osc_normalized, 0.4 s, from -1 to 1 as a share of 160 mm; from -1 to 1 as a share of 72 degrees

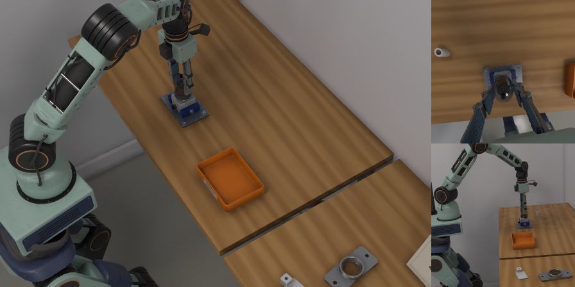R 506 51 105, 0 0 -100, -2 -100 0, 45. Camera -272 -1069 1499, 39 49 -78, 76 -65 -3

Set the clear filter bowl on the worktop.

[0.002, -0.001, 0.030, -0.001, 0.004, 0.114, 0.49]
